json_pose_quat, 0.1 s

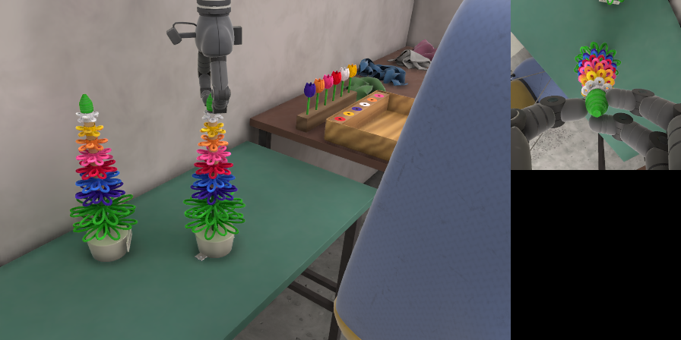R 568 83 349, -1 -1 -100, 89 -45 -1, 8, tips 0 -20 159, 15 19 159, -15 3 158. Camera -119 553 674, 67 -56 -49, -63 -78 3
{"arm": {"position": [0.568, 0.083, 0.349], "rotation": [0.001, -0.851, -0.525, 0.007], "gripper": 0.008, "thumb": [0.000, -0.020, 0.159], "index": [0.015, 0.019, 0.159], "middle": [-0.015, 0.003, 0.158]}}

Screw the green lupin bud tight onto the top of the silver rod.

{"arm": {"position": [0.566, 0.086, 0.349], "rotation": [-0.003, -0.940, -0.341, 0.005], "gripper": 0.000, "thumb": [0.000, -0.016, 0.157], "index": [0.015, 0.012, 0.156], "middle": [-0.015, 0.004, 0.158]}}
